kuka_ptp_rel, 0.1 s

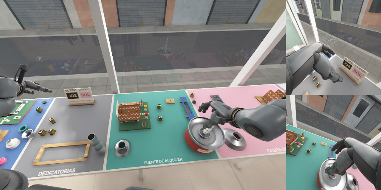R joints -15 76 12 134 -121 58 -134, 440 -232 291, 10 20 -97, 99 -4 9, 62, tips 17 7 123, 27 86 125, 6 86 125, -13 40 67. L joints 42 124 -81 119 26 -29 154, 501 581 328, 56 -16 -81, -26 -96 0, 80, tips 17 2 124, 28 -95 125, 6 -95 124, -13 -40 67. Torso joints 724. Base. Camera 130 9 729, 69 8 -72, 11 -99 0

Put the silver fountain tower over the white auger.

R: PTP_REL {A1 4.95, A2 -1.58, A3 -5.36, A4 1.08, A5 -2.09, A6 1.68, A7 1.60}
R: GRIP(62.2)
L: PTP_REL {A1 0.00, A2 -0.02, A3 -0.04, A4 -0.01, A5 -0.09, A6 0.01, A7 0.08}
L: GRIP(80.3)
